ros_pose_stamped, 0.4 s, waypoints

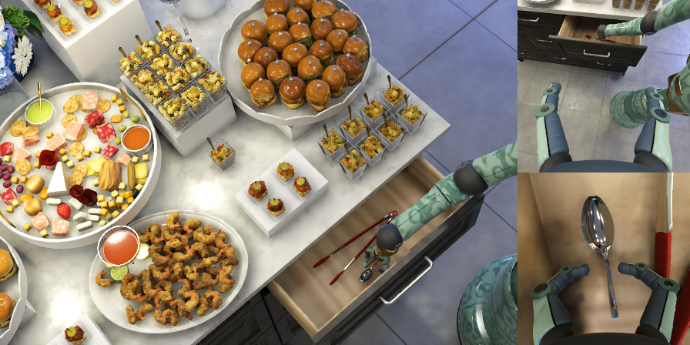R 410 -345 8, 24 -5 -97, 0 -100 5, 26, tips 0 -19 85, 0 18 85. L 286 92 475, 14 -74 -66, -99 -12 -7, 83, tips 0 50 96, 0 -49 97. Camera 889 126 1974, -19 -41 -89, -76 63 -13
right_pose: {position: {x: 0.4097, y: -0.3451, z: 0.0078}, orientation: {x: 0.992, y: 0.005, z: 0.120, w: 0.026}}
right_gripper: {position: 0.0261}
right_thumb: {thumb_x: 0.0000, thumb_y: -0.0188, thumb_z: 0.0850}
right_index: {index_x: 0.0000, index_y: 0.0182, index_z: 0.0850}
left_pose: {position: {x: 0.2855, y: 0.0925, z: 0.4747}, orientation: {x: 0.673, y: -0.613, z: 0.330, w: 0.249}}
left_gripper: {position: 0.0832}
left_thumb: {thumb_x: 0.0000, thumb_y: 0.0497, thumb_z: 0.0964}
left_index: {index_x: 0.0000, index_y: -0.0494, index_z: 0.0967}

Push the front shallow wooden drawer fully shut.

right_pose: {position: {x: 0.4199, y: -0.3412, z: 0.1614}, orientation: {x: 0.976, y: 0.016, z: 0.205, w: 0.066}}
right_gripper: {position: 0.0267}
right_thumb: {thumb_x: 0.0000, thumb_y: -0.0193, thumb_z: 0.0845}
right_index: {index_x: 0.0000, index_y: 0.0191, index_z: 0.0848}
left_pose: {position: {x: 0.2853, y: 0.0921, z: 0.4748}, orientation: {x: 0.673, y: -0.613, z: 0.331, w: 0.249}}
